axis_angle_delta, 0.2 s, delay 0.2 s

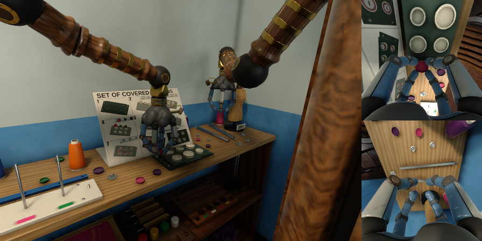R 702 -399 160, 0 0 -100, 75 -66 0, 36, tips 0 -28 179, 28 0 179, 0 28 179, -28 0 179. L 556 25 58, 0 0 -100, -56 -83 0, 35, tips 0 28 179, 28 0 179, 0 -27 179, -27 0 179. Base. Camera -100 281 392, 84 -45 -29, -46 -89 4

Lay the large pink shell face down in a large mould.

right position: 0.0 -0.2 -0.1; rotation: 0.99 0.17 0.01 0.1; gripper: 3.7; thumb: 0.0 0.0 0.0; index: 0.0 0.0 0.0; middle: 0.0 0.0 0.0; ring: 0.0 0.0 0.0
left position: 2.1 -5.6 0.2; rotation: 0.94 -0.29 -0.19 0.1; gripper: 2.0; thumb: 0.0 -0.2 0.0; index: -0.4 0.0 -0.1; middle: 0.0 0.4 -0.1; ring: 0.4 0.0 -0.1
base: 0.0 0.0 0.0
